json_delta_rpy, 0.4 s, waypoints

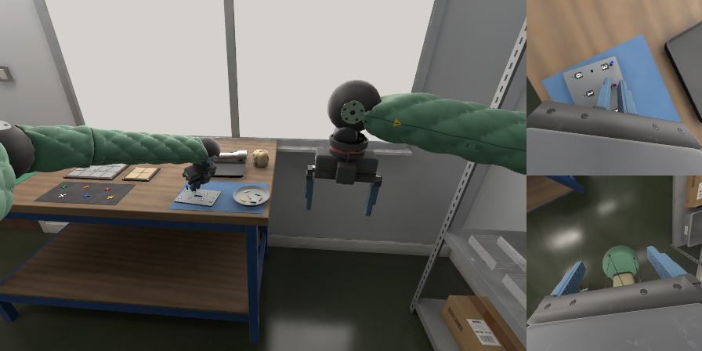R 639 -49 230, 0 0 -100, 0 -100 0, 110. L 970 443 29, 26 43 -87, 85 -53 -1, 13. Camera 154 19 552, 87 17 -47, 19 -98 0

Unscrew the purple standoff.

{"right": {"position": {"x": 0.3, "y": 0.2, "z": 0.1}}, "left": {"position": {"x": -1.6, "y": 1.9, "z": 0.0}, "rotation": {"roll": -0.6, "pitch": -0.3, "yaw": -46.4}}}
